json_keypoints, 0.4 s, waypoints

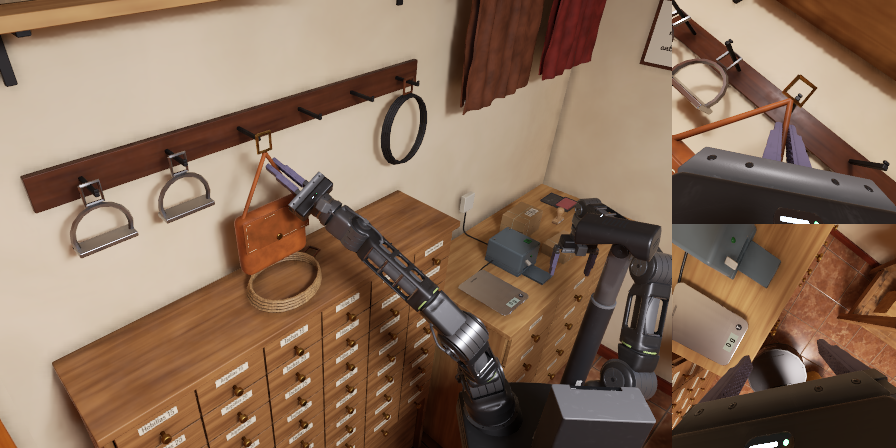R 549 -197 1068, 0 0 -100, 0 -100 0, 110. L 195 757 1644, 41 79 45, 63 -61 48, 9. Camera -914 543 2225, 83 5 -56, 5 -100 0
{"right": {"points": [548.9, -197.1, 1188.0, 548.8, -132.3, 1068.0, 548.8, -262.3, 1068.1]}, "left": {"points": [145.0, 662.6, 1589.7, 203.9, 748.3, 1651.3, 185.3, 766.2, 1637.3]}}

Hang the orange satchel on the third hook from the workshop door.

{"right": {"points": [548.7, -197.6, 1188.0, 548.7, -132.6, 1068.0, 548.7, -262.6, 1068.0]}, "left": {"points": [152.3, 669.0, 1591.9, 208.4, 757.2, 1651.6, 195.5, 769.6, 1642.0]}}
